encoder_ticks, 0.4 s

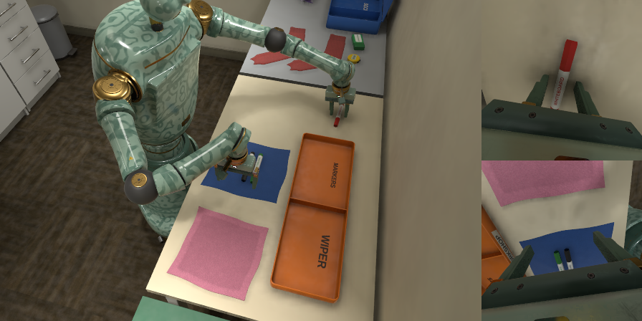R joints 87 44 -79 111 119 -116 3, 480 -188 109, -1 0 -100, -98 -19 1, 110. L joints 77 33 -61 47 91 -93 -46, 669 366 17, 14 0 -99, -98 -11 -14, 47. Torso joints 235. Base. Camera 819 -796 1091, -29 55 -78, 89 46 -1
3037,2546,1151,3306,3398,727,2081,110,2926,2422,1350,2587,3086,990,1528,47,235,0,0,2048

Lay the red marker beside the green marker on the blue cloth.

3037,2546,1151,3306,3399,727,2081,110,2925,2424,1349,2592,3084,992,1530,10,235,0,0,2048
